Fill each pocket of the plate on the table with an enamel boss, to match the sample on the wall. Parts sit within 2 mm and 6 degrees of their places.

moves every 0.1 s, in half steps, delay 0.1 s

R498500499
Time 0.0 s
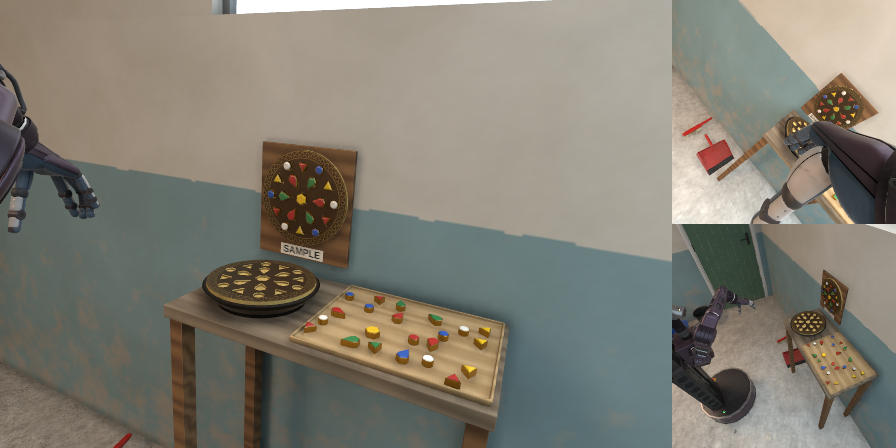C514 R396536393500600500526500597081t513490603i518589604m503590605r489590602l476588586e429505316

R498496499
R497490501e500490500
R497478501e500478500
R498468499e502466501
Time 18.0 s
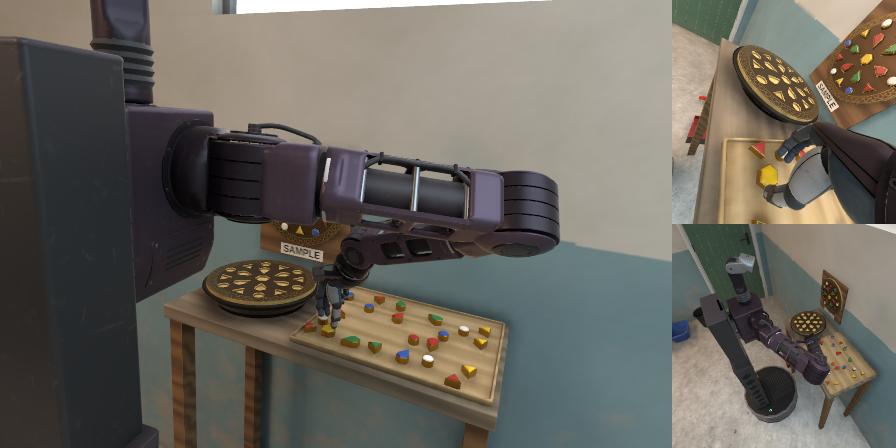C514 R500589431500600500462500593036t513515604i520564605m505564605r492534556l482533550e550518365

hold
hold
hold
R500514500500498500500
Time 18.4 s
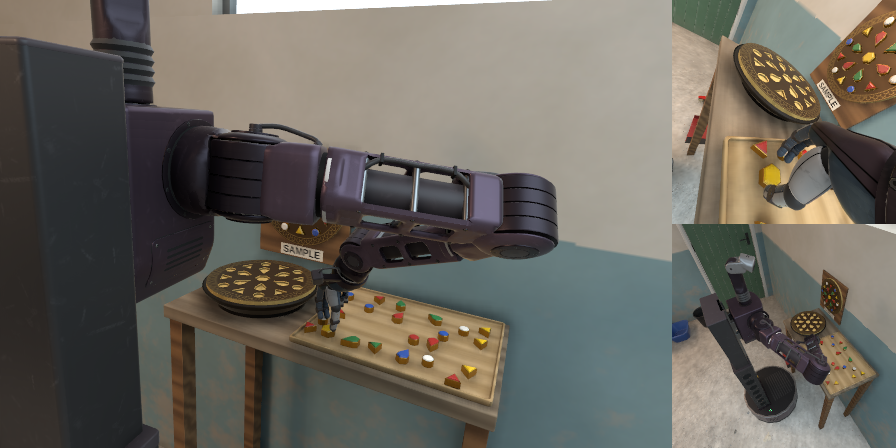C514 R500590432500600500462500593036t513515604i520564605m505564605r492534556l482533550e550518365

R500526500500494500500
R498526499
R498520499
R498512499
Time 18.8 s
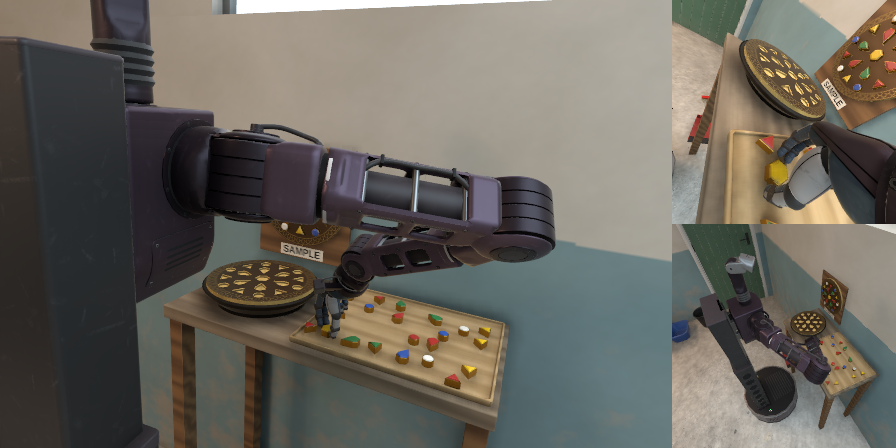C514 R500594432500600500460500592036t513515604i520564605m505563605r492534556l482533550e550520366

R500514500
Rm500501501
R500512500
Rm500502502
hold
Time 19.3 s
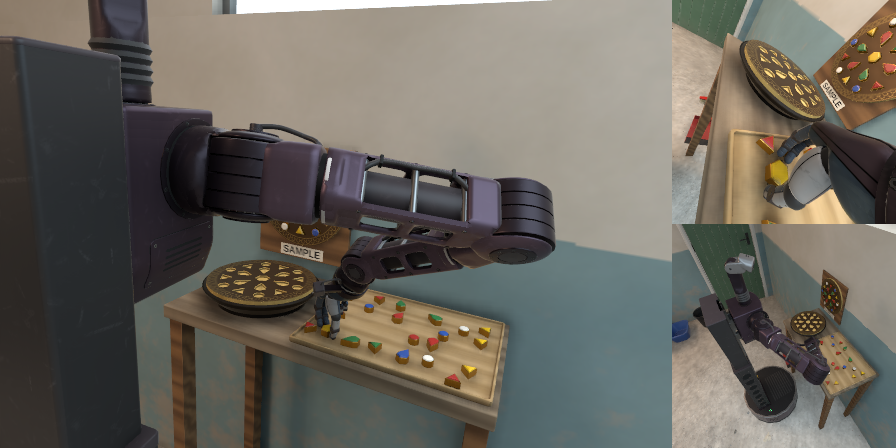C514 R500594432500600502460498591036t513515604i520564605m505563604r492534556l482533550e550520366

Rm500502502
R500508500t500504500i500498500m500499500
R500500500t501515497i500493499m500494498r500501498l501500498
R500498500t502526492i499487497m500488496r500500497
Rt502528490i499485497m500485496
Rt499493502i500501501m500501502r500500502l500500501
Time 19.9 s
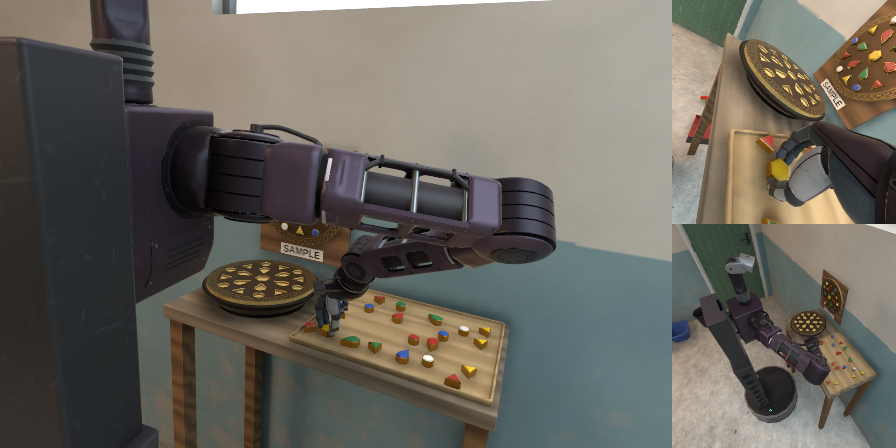C514 R501594431500600501460500592022t514525603i520560605m505560604r492534553l482533548e550520366

R498502499t499490502m500502502r500500502
Rt499490502i500502500
Rt500495501
Rt500500499
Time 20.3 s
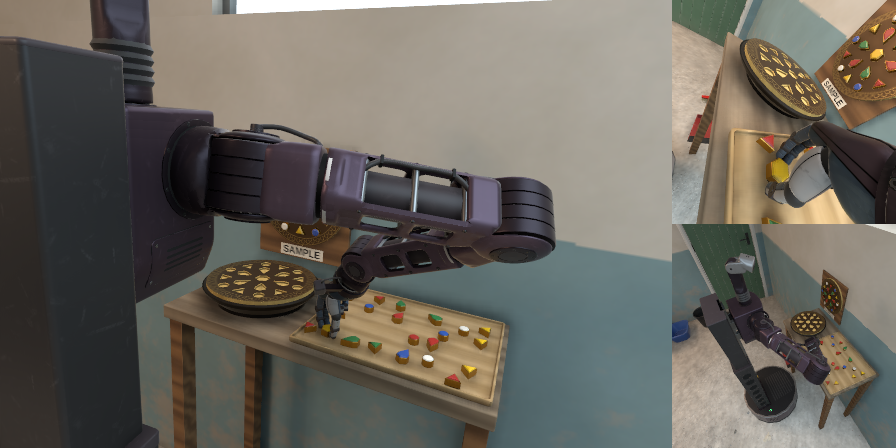C514 R501594431500600500460500592032t512516605i520561605m506561606r492534555l482533550e550520366

Rt500502499
Rm500501499
Rt500501500
hold
R497500501t500504500i500495500m500496500
Rt500504500
Rt500504500m500496500
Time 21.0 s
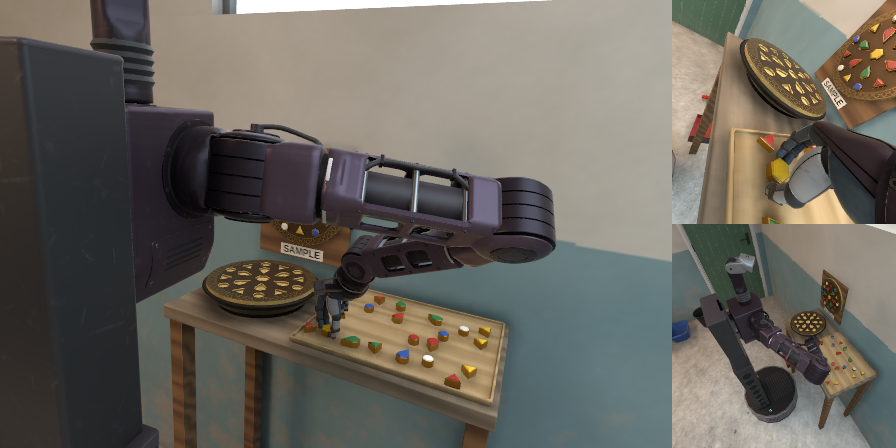C514 R501594431500600500460500592026t513520604i520558605m506559605r492534555l482533550e550520366

Rt500501500i500500499m499500500
Rt501506499i500498499m500498499r500500499l500500499
Rt501511497i499495499m500496498r500500497l500500498
R497490501t501512497i499494499m500495498l501500498
R497472501t501512497i499493499m500494498l501501498
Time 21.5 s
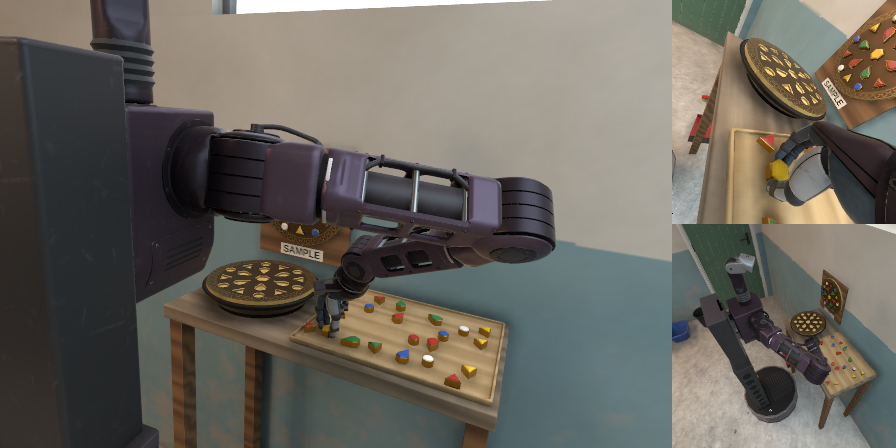C514 R501594431500600500460500592023t513522604i520558605m505558605r492534553l482533548e550520366

R487456510500502500500r500500498l501501498
R470448527500506500500r500500498
R448450551500512500500r500500498l500500498
R429456571500516500500e490494614
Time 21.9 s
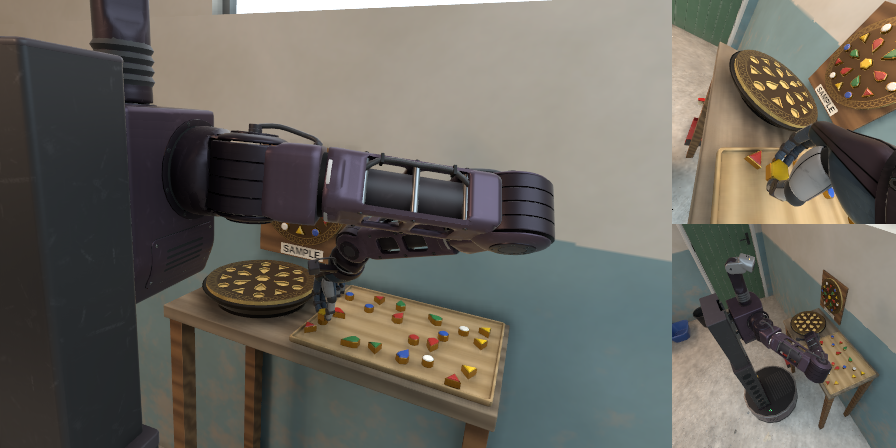C514 R495584437500600500464500593023t513522604i520557605m506557605r492534551l482534546e550518372

R417464581500520500500r500500498l500500498e475496641
R415470585501520498500
R413478584501520498500
R411484585502520501500t500512497r500501499l500501499
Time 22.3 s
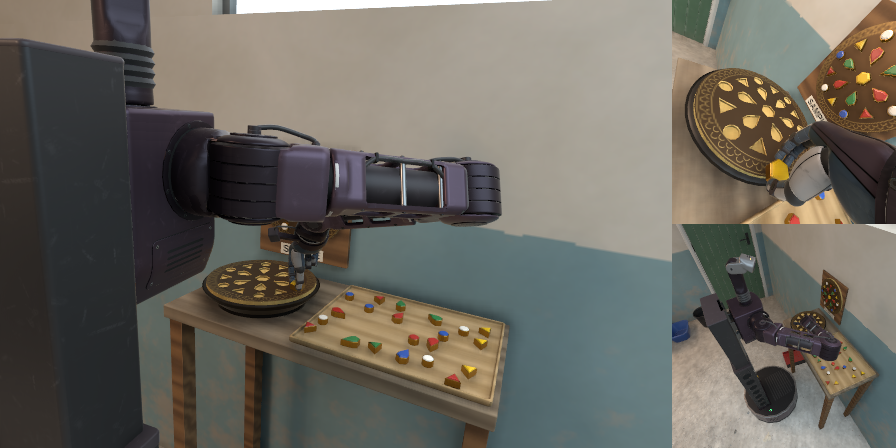C514 R479578454501600500478501597023t513522604i520557605m506557605r492534549l482534544e543518402

R415492581502520501500e426510613
R425500572502518501500e427506594
R442510555500514500500
R465518536500508500500r500501499
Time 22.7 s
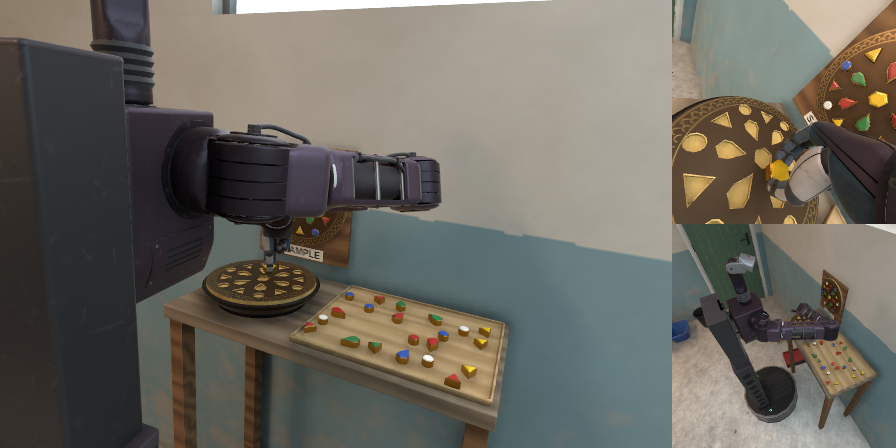C514 R463578469500600499490501600023t512522604i520557605m506558605r492534548l482535543e528520422

R480518518503504499500
R492516505503502499500
R496512499
R498508499
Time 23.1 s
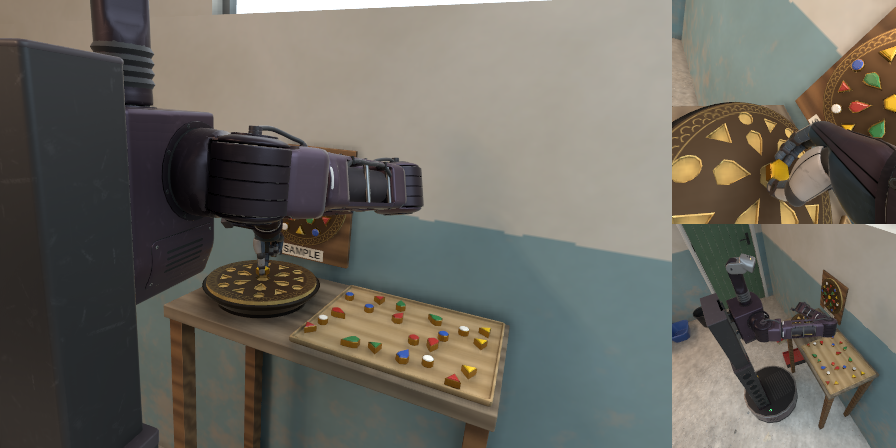C514 R461581472500600500492500600022t512522604i520557605m506558605r492535547l482535543e525522425

hold
R498500499
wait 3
R498506499500502500500
R499512502
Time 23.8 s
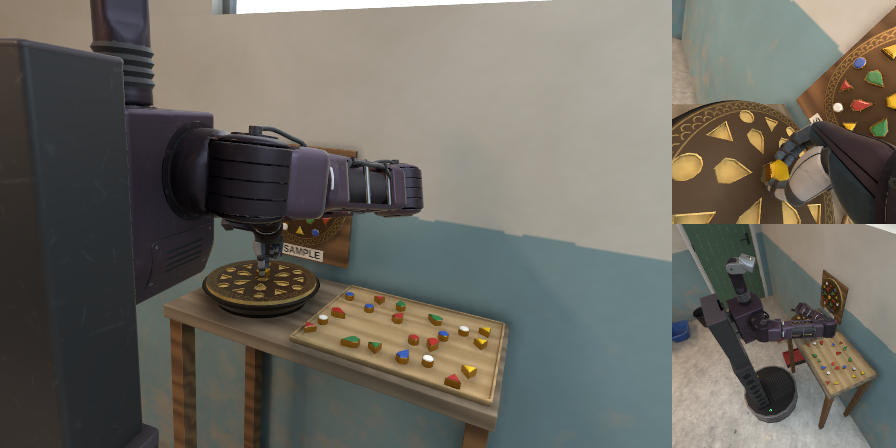C514 R461582472500600500492500600022t512522604i520557605m506558605r492535547l482535543e525523424

R497514501
R497510501t502512497r499501499
hold
R498502499
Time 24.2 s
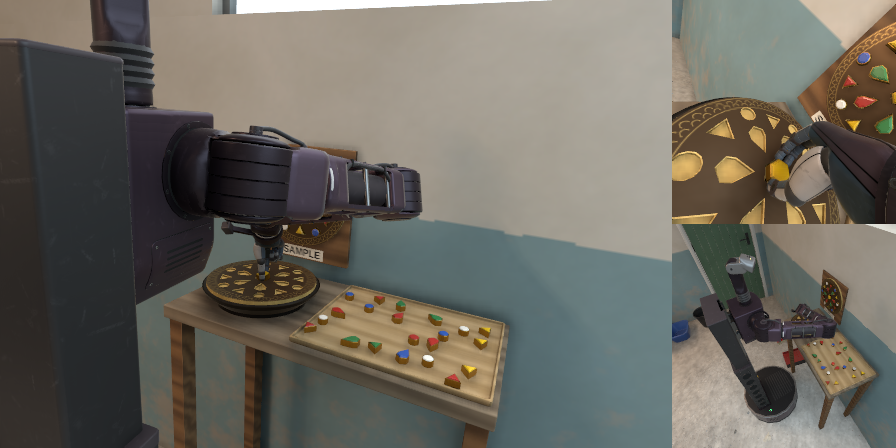C514 R461584472500600500493500600022t513522604i520557605m506557604r492536547l482535543e525525424

hold
hold
R498504499500502500500t500506499i500497500m500497500
Rt499500500i500499500m500499500
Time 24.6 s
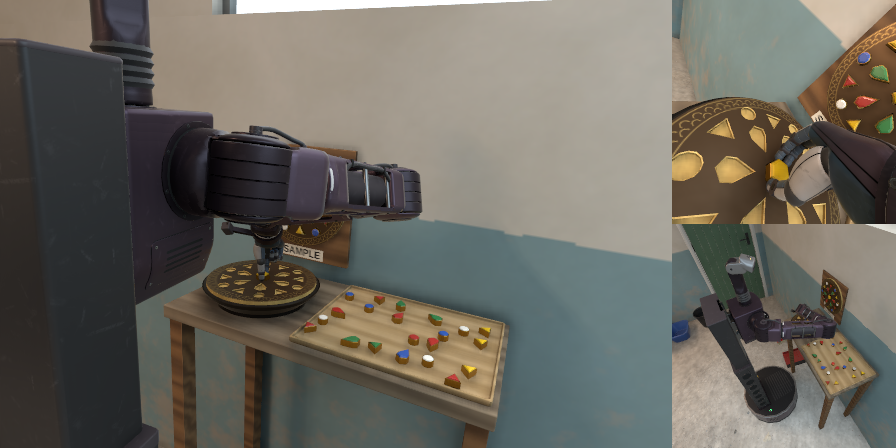C514 R461584472500600500493500600023t513522604i520557605m506557604r491536547l482535543e525525424

R498502499t500498500i500502500m500502500
R498500499498502499500t500496500i500505500m500504500
R501486498t500494500i500507500m500506500r500500501l500500501
R508470497t500494500i500508500r501497503l500499503
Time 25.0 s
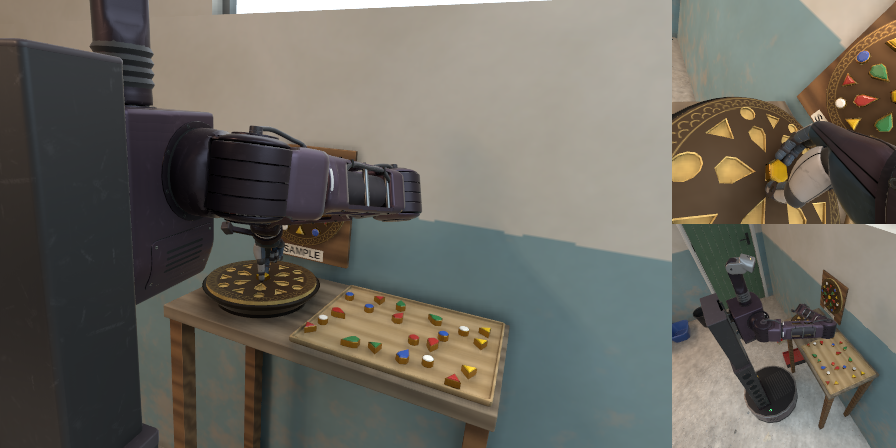C514 R461583472500600500495500600031t512518604i520561605m506561605r491536547l482535543e525525424

R536468490500510500500t500496500i500504500r500499504
R569480484500520500500t500499500i500501500r500499503l501498503e544478459
R597492478500528500500i500499500r500501504l501499503
R613496473501534498500
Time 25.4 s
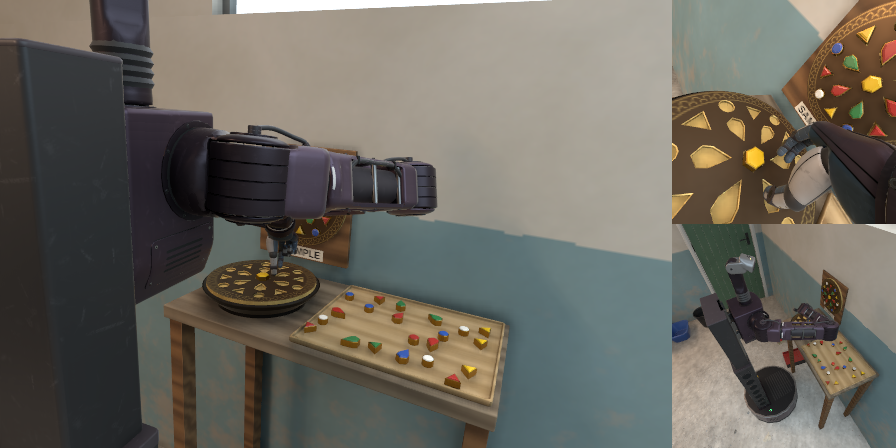C514 R474579469500600500507500600037t512514604i520565605m506564605r492534551l482533547e533521416

R619500471500538500500
R619502471500536500500r500500502l500500502e549490418
R618504473501536498500
R618506473501536498500
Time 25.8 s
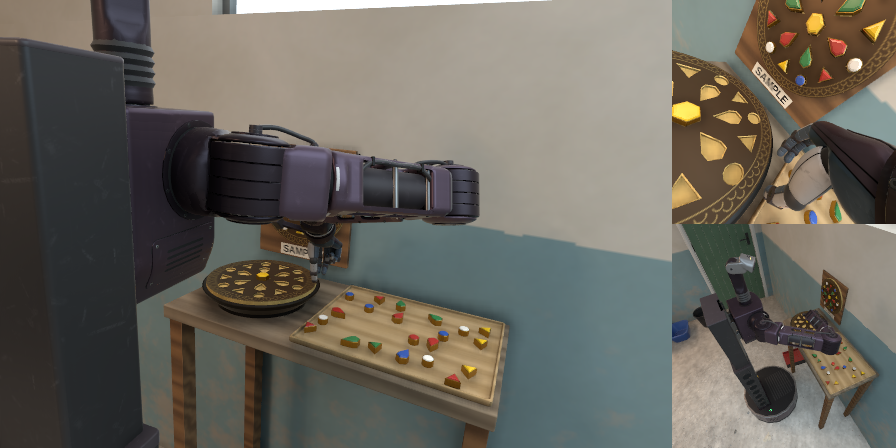C514 R496579464499600500529500596037t512515604i520564605m506564605r492535554l482533549e542520403

R619508471498538499500r500499501
R618508473498536499500
R618510473501536498500
R618512473501536498500e512494442
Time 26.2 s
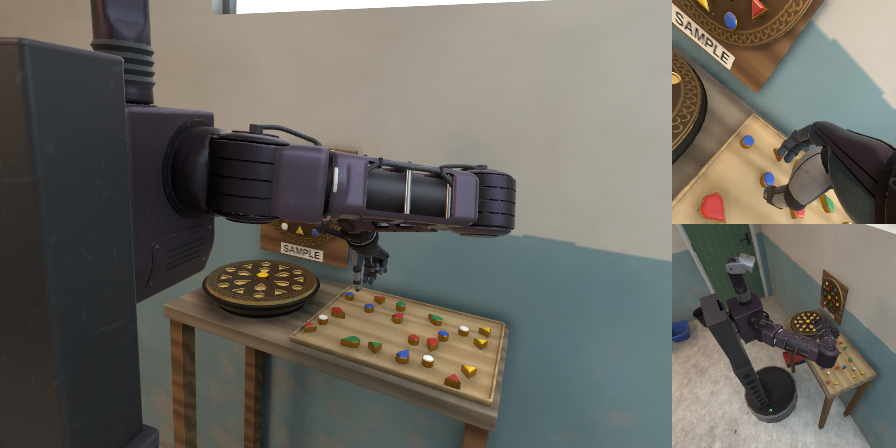C514 R525581457500600500556500583037t512515604i520564605m506564605r492534555l482533550e549519383

R618512473501536498500e510492448
R616514472500536500500e506496457
R604516476500532500500e504500467
R588516478499528497500
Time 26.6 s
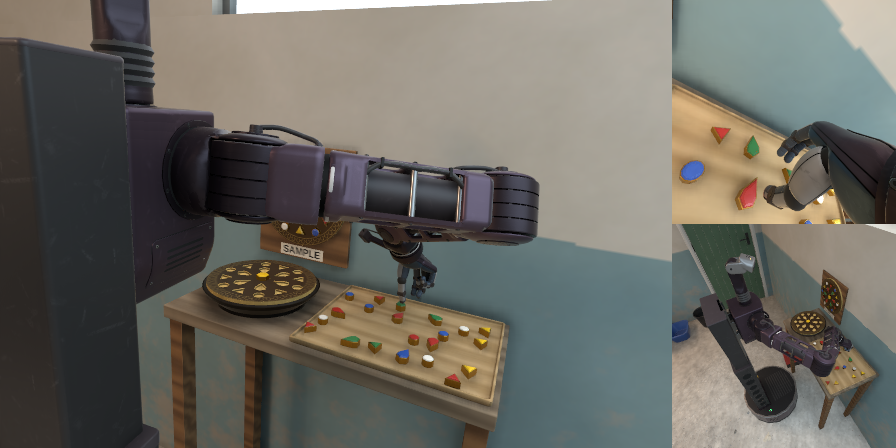C514 R549585452499600500575500566037t512515604i520564605m506564605r492534555l482533550e550518374

R563518486499520497500
R540520490501514498500
R517516496
R505512498
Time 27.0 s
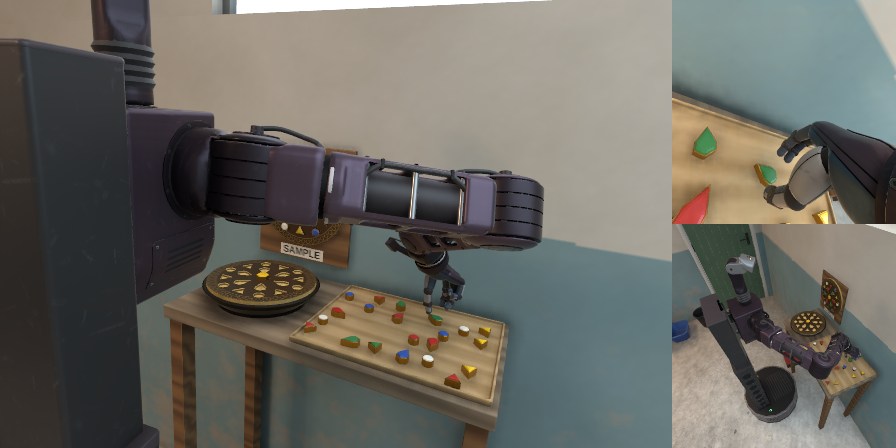C514 R559588449500600500582500558037t512515604i520564605m506564605r492534555l482533550e550519373

hold
hold
R496498500
hold
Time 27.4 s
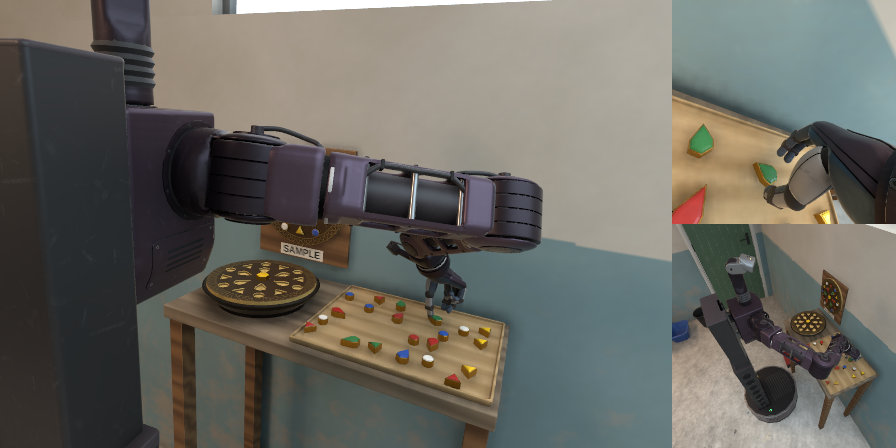C514 R559589449500600500582500558037t512515604i520564605m506564605r492534555l482533550e550520373

hold
R497512501500502500500t500503500i500499500m499499500
R497524501t501507499i500496499m499497499r500500499l500500499
R497524501500502500500t500502500i500499500m500499500r499500500l501500500
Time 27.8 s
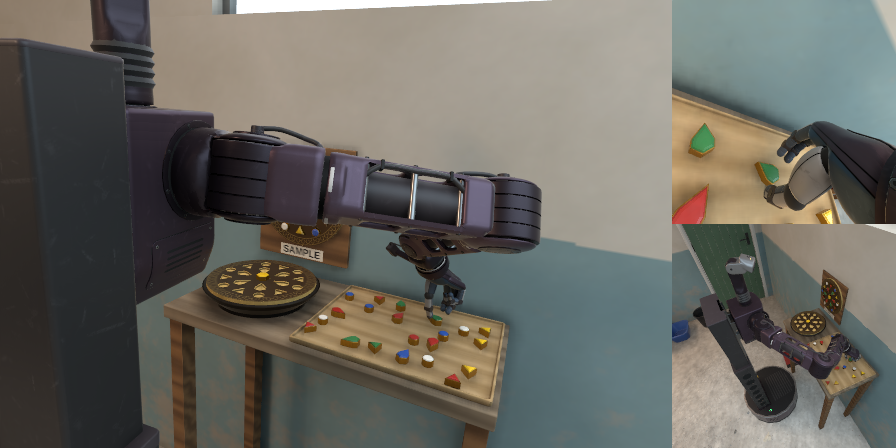C514 R559592449500600500582500557033t513517604i520563605m505563605r492534555l482533550e550521374

R500514500t500506500i500497500m500497500r500500499l500500499
R498506499t500501500i500500501m500500501r500500501l500500501
Rt500506499i500497499m500497499r500500499l500500499
Rt500497500i500501500m500500501r500500501l500500501
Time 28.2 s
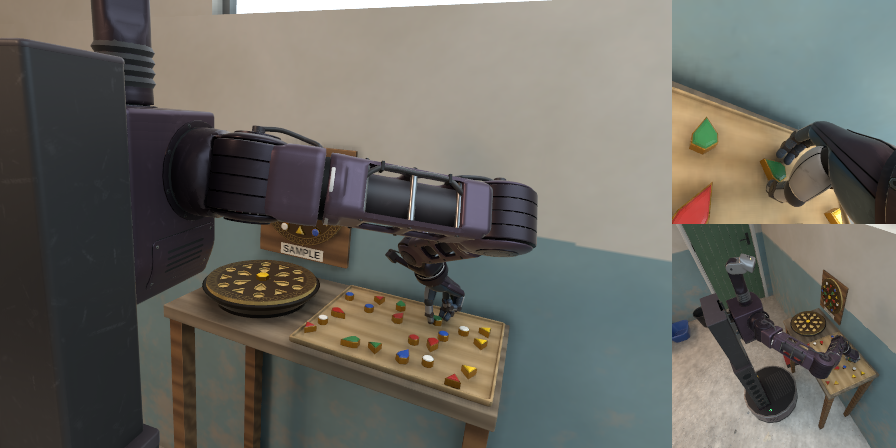C514 R559594450500600500582500557028t513521604i520561605m505561605r492534555l482533550e550522375

Ri500501500m500500501
Rt500495501m500501501
Rt500503500i500496500m500494499
Rt500504500i500495500m500494499
Rt500505500i500495500m500494500
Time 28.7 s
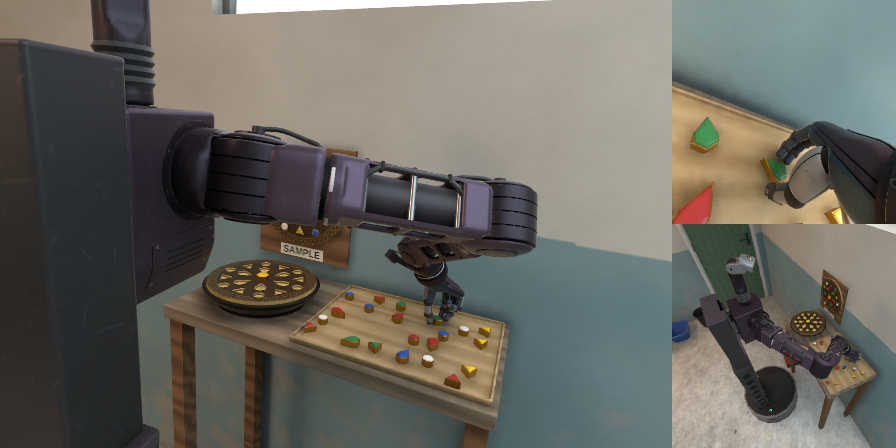C514 R559594449500600500582500557027t513520604i520560605m505558605r492534556l482533550e550522375

Rt500503500i500495500m500496500
Rt500503500i500495500
Rt499500500i500499500m500499499
Rt500505499i500499500m500497499r500500499l501500499
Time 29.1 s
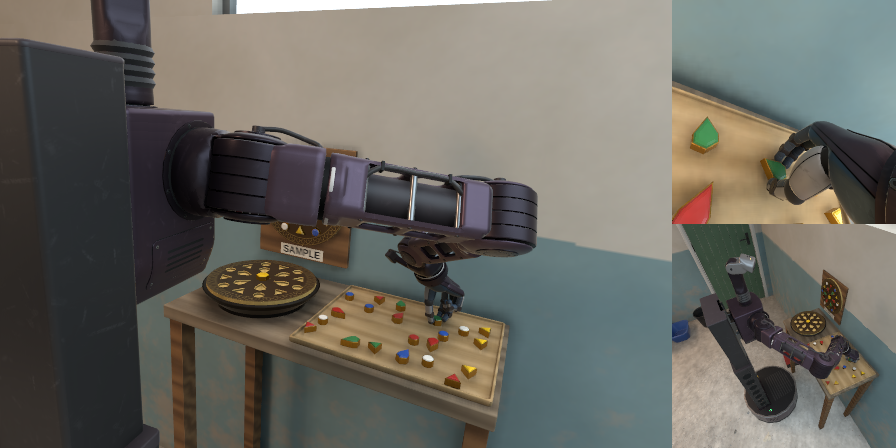C514 R559594450500600500582500557019t513523604i520554605m505555606r492534556l482533550e550522375

Rt501510497i499497499m500495498r500500497l501500498
Rt501513496i499495498m500493497
Rm500494498l501500498
R498488499i499494498m500492497r500500498l501500498
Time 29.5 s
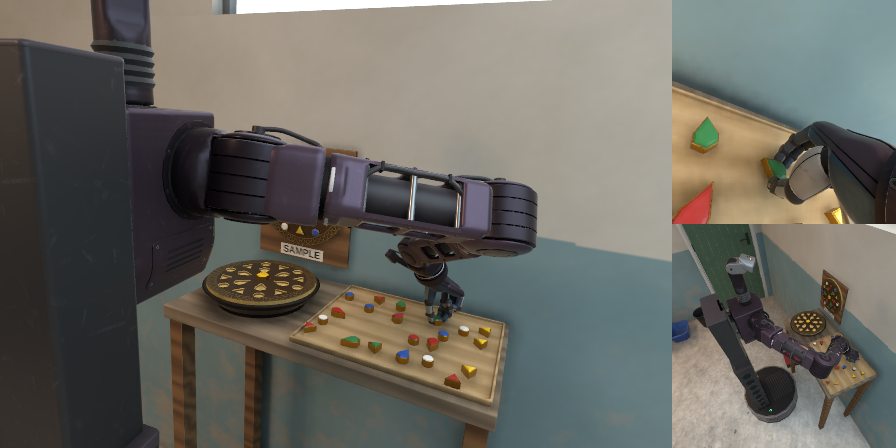C514 R559594449500600500582500557017t513525604i520554605m505554605r492534553l482533549e550522375

R497470501r500500498
R480460507500490500500r500500498l500500498
R451462515500476500500
R421468525500460500500t500512497i500495499m499493498r500500498l500500498
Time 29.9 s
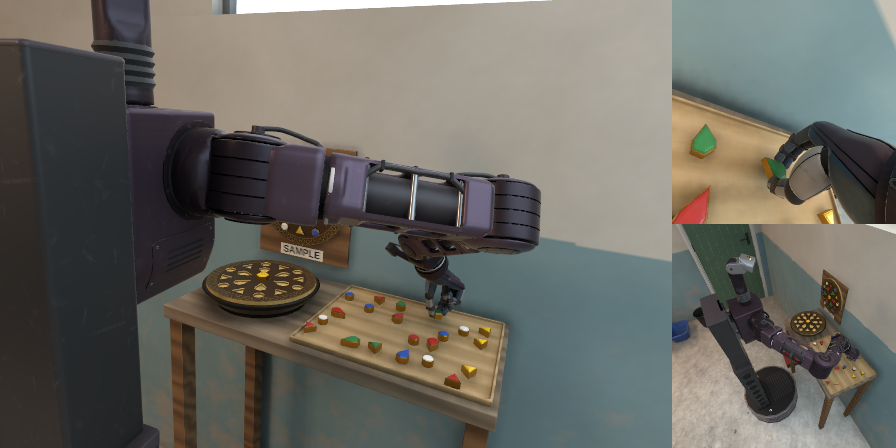C514 R558589450500600500581500558017t513524604i519553605m506554605r492534552l483533547e550520374

R403474533500450500500e499488519
R394478536500446500500
R391478537500444500500r500501498l500501498
R392482535499444502500
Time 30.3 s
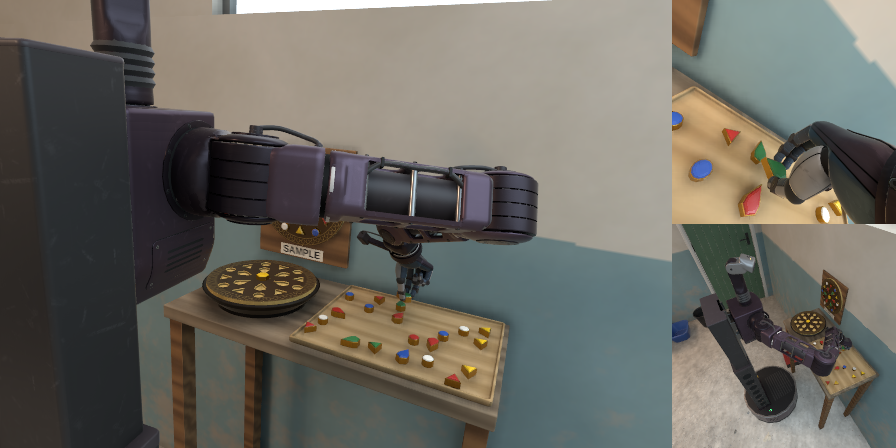C514 R537583457501600500554499584016t513525604i520553605m505554605r492533550l482533545e550518379

R392482535499444502500
R392484535500444500500e488492553
R391486537500444500500r499501499l500501500e486488557
R391488537500444500500e479492565
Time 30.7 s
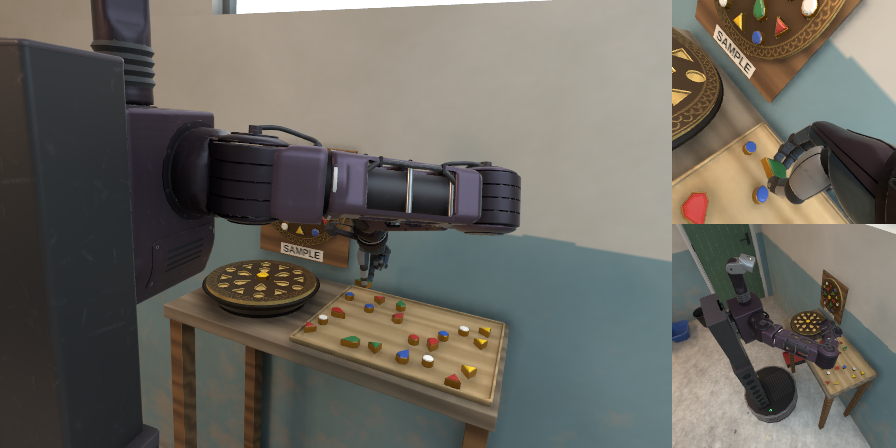C514 R514580465501600500516500599016t513525604i520553605m505554605r492534548l482534543e547517390

R394490536499446502500e477492564
R392490535499444502500e471490570
R392492535500444500500e465488572
R399494534502448501500
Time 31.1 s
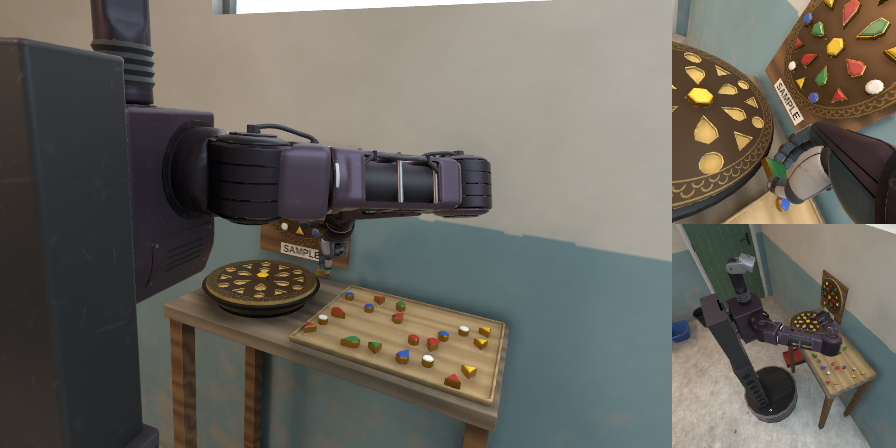C514 R492578473500600499476501597016t513525604i520553605m505554605r491535547l482535543e541515405

R407498530502454501500
R427504523500462500500
R449510515500474500500
R471514508499486502500
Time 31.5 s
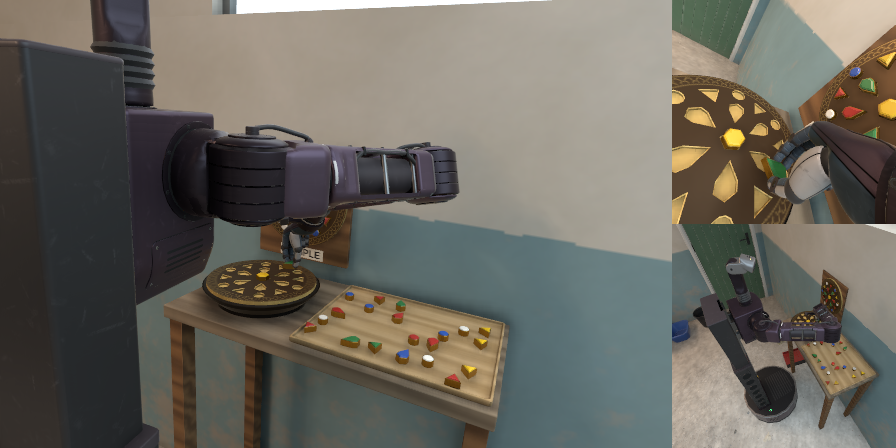C514 R476578478501600500449501586016t513525604i520553605m505554605r491535547l482535543e535514415

R487514501
R496510500502498501500
R498506499
hold
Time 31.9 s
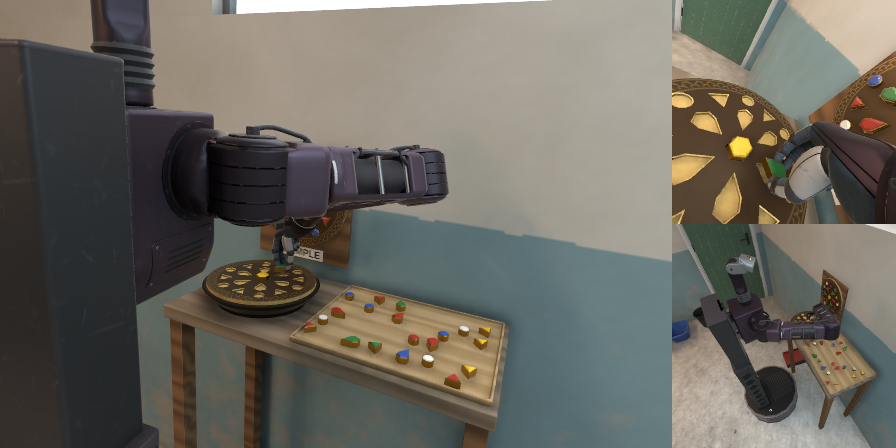C514 R473581480500600500443500582016t513525604i520553605m505554605r491535547l482535543e533516417

hold
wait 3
R499498497
hold
hold
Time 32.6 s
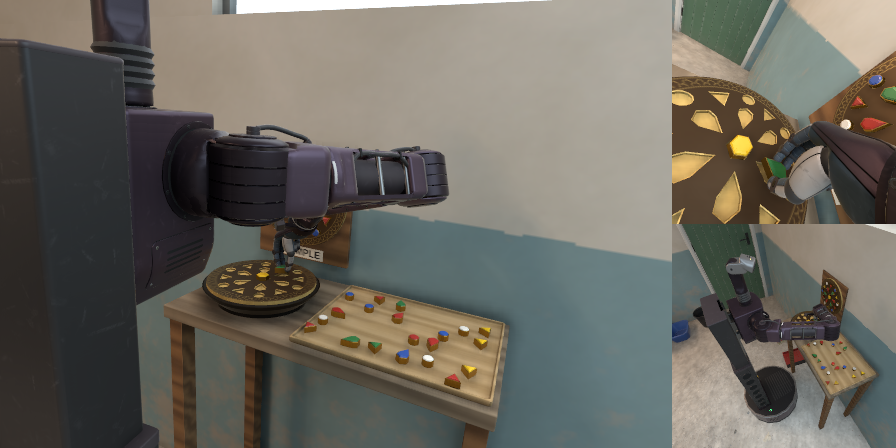C514 R473581479500600500443500582016t513525604i520553605m505554605r491535547l482535543e533516417

hold
R496502500500490500500
R495506502500482500500
R497508503500484500500e496494505
R498510499e496494505
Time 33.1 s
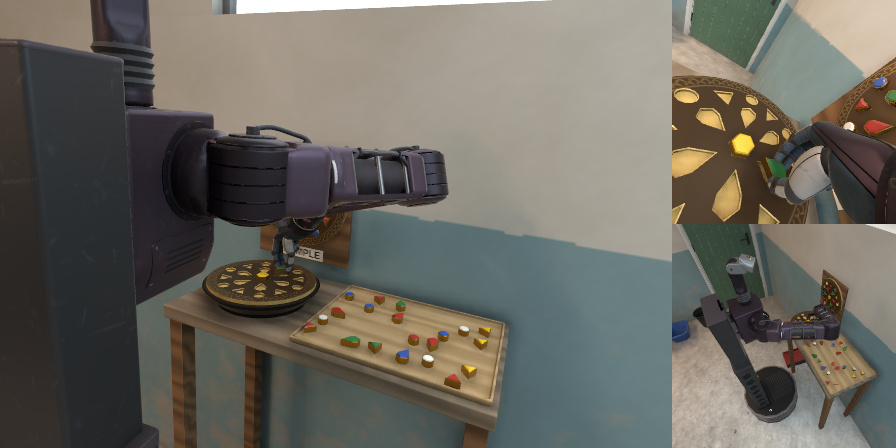C514 R473582480500600500438500579016t513525604i520553605m505554605r491535547l482535543e532516418

R498510499e496498505
R498508499e500504500
Re501506498
hold
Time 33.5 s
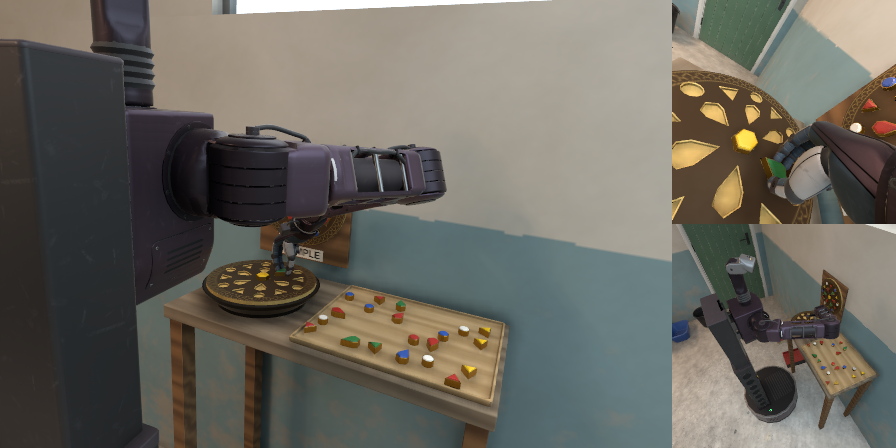C514 R473584480500600500436500577016t513524604i520553605m505554605r491535547l482535543e532516418

hold
hold
Rt500509498i499496499m500494498r500501499
R496500499500498500500t500503499i500499499m500498499r500501500
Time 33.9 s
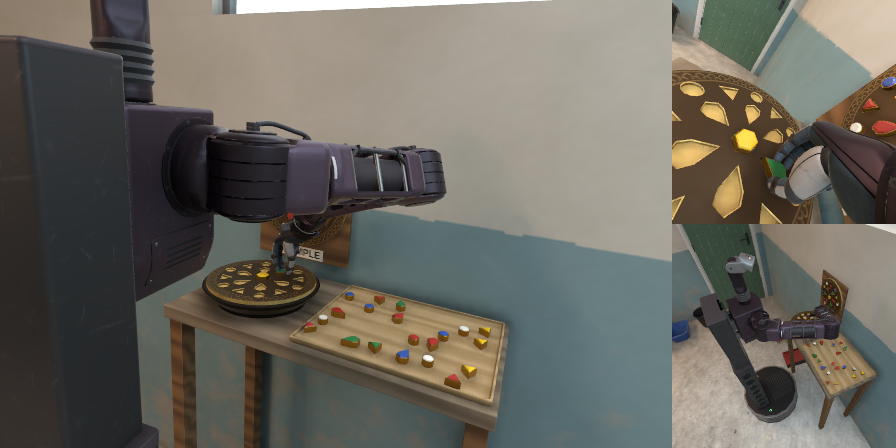C514 R473584480500600500436500577016t513524604i520553605m505554605r491535547l482535543e532516418

Rt500499500i500501500m500501500r500499500
R498498499t500497500i500504500m500504500r500499500
R501484498t500495500i500505500m500505500
R508468495500502500500t500494500i500506500m500508500r500500503l500500501
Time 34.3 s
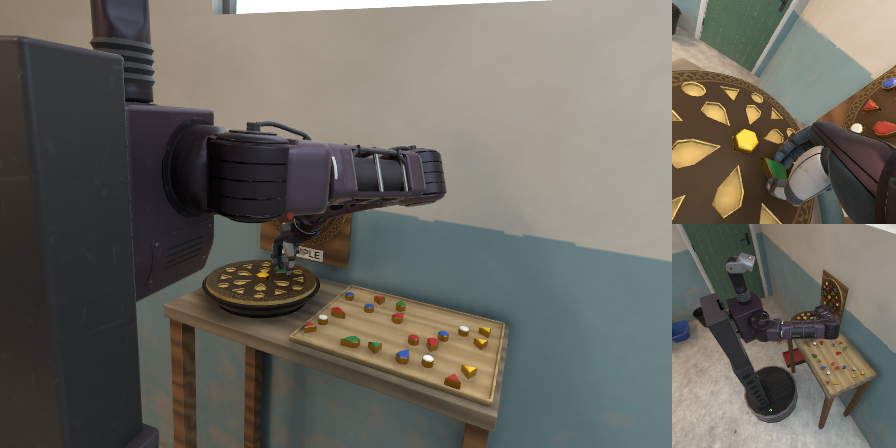C514 R473584480500600500435500576020t513522604i520555605m505555605r491535547l482535543e532516418

R533468481501500498500t500496500m500505500r500499503l500498505
R562482468500496500500m500502500r500499506
R588494457500494500500i500501500l500499502
R601498451498492499500l501500501
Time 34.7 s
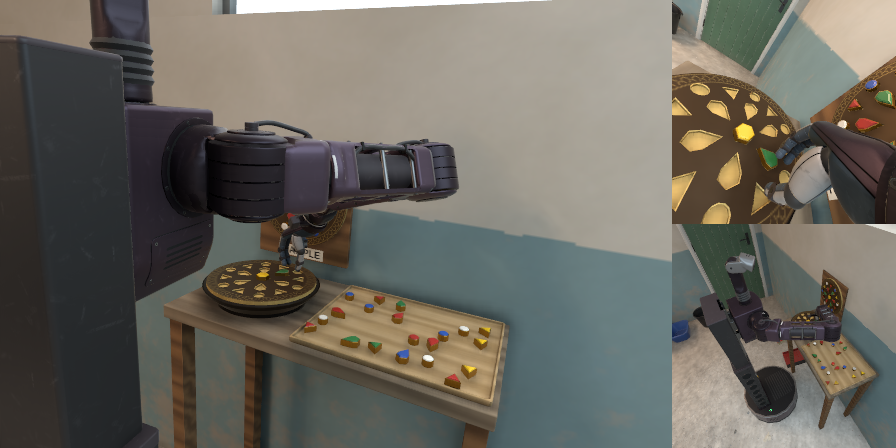C514 R480579476500600500435500576031t513517604i520560605m505562605r491534551l482533547e537513412

R607502447498492499500r500500502l501500501
R606506449500492500500l501499502
R608510450500492500500l500500501
R606514449498492499500r500500501l500500501e521510429
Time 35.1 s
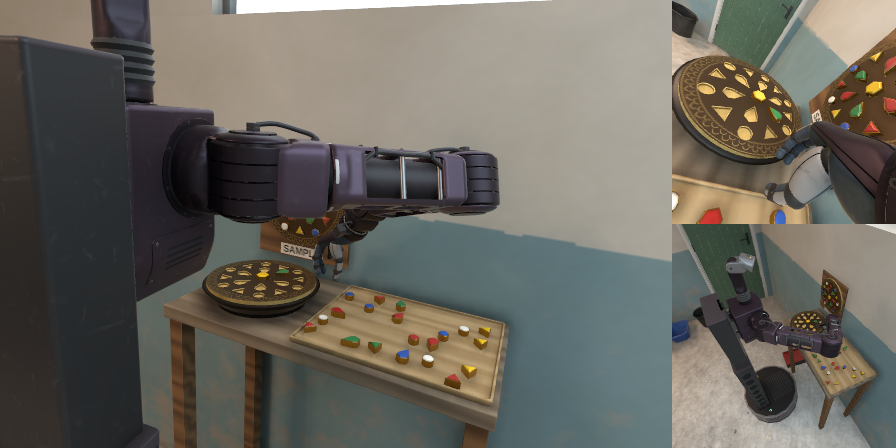C514 R502580466500600500431500572031t513517604i520561605m505561605r491534555l482533549e546515394

R606516449498492499500
R603516450501492498500l500500501
R595520455501492498500
R582522461501492498500
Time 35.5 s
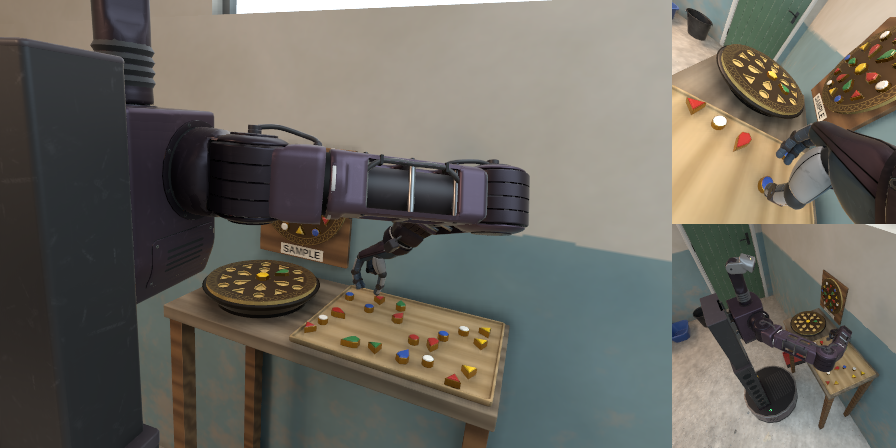C514 R524583455500600500427500568031t513517604i520561605m505561605r491534555l482533550e550517379

R555522474
R534522483498498499500
R514518492
R503514497
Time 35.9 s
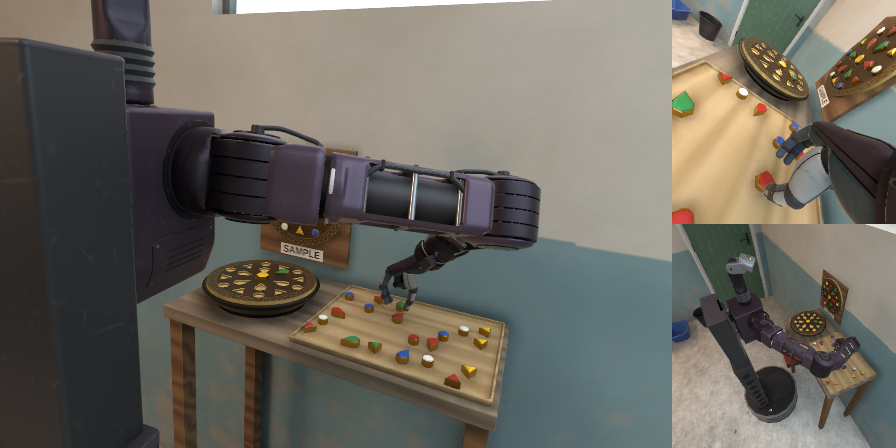C514 R538588449500600500425500566031t513517604i520561605m505561605r491534555l482533550e550520375

hold
hold
hold
R498512499
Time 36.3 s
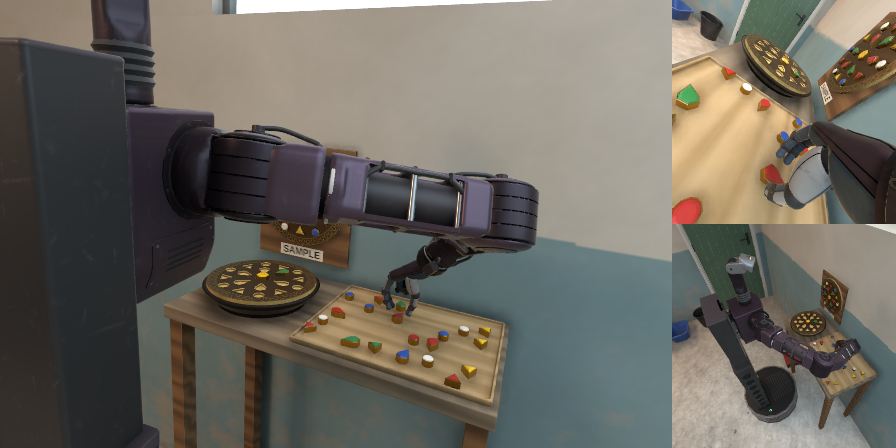C514 R538589449500600500425500566031t513517604i520561605m505561605r491534555l482533550e550521375

R496522499500502500500
R496522499
R498514499
R498506499
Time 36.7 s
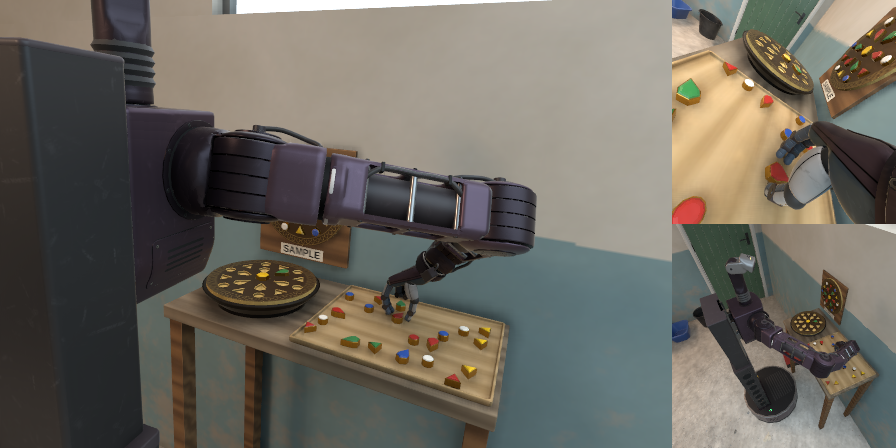C514 R538593449500600500425500566031t513517604i520561605m505561605r491534555l482533550e550522376

R498502499
hold
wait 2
Rt500505500i500496500m500495500
hold
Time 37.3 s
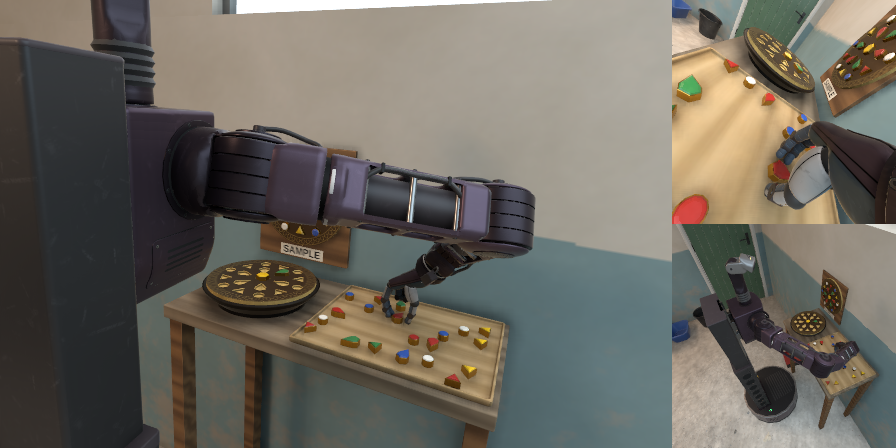C514 R538594449500600500425500566031t513517604i520561605m505561605r491534555l482533550e550522376

Ri500496500m500495500
Rt500504500i500496500m500495500
Ri500496500
Rt500503500i500496500
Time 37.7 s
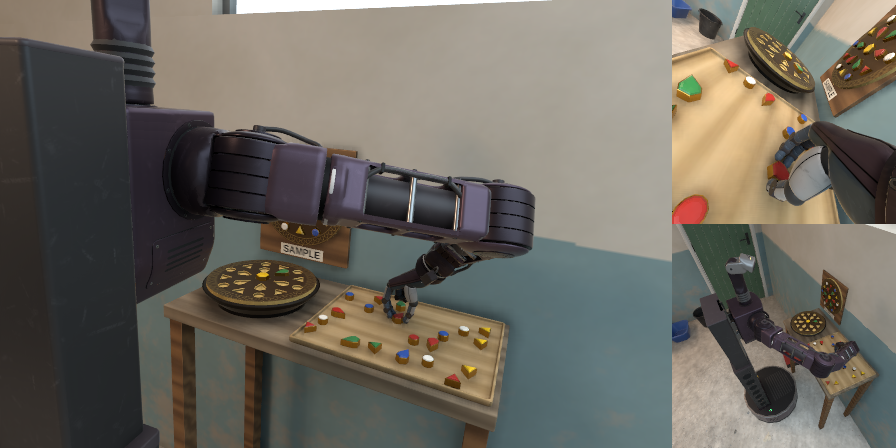C514 R538594449500600500425500566021t513522604i520556605m505556606r491534555l482533550e550522376

Ri499500500m500498499
Rt500507498i499498499m500496498r500500498l501500499
Rt501512496i499496498m500494497l501500498
Rt501512496i499495498r500500497
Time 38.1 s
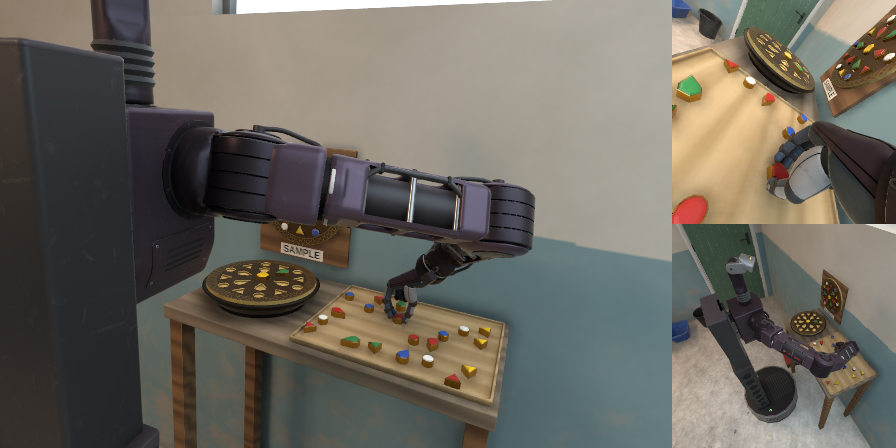C514 R538594449500600500425500566018t513524604i520555605m505554605r491534555l482533549e550522376

R496488500t501512497i499494499m500493498l501500498
R496470500r500500498l501500498e502482494
R478458502501502498500r500500498
R446456507500504500500r500500498l500500498
